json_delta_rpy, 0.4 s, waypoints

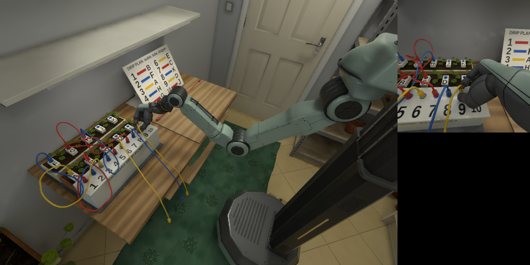R 778 209 954, 14 49 -86, 94 -34 -4, 0, tips 19 44 148, 27 69 150, 8 54 76, -14 52 67. Base. Camera 280 674 1613, 27 -64 -72, -88 -46 9

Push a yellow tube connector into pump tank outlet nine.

{"arm": {"position": {"x": 0.4, "y": -0.9, "z": -0.1}, "rotation": {"roll": 0.1, "pitch": -0.3, "yaw": 0.0}, "thumb": {"thumb_x": -0.1, "thumb_y": -1.2, "thumb_z": 0.0}, "index": {"index_x": -0.7, "index_y": 1.0, "index_z": 0.0}, "middle": {"middle_x": -0.2, "middle_y": 0.1, "middle_z": 0.3}, "ring": {"ring_x": 0.0, "ring_y": 0.0, "ring_z": -0.1}}}
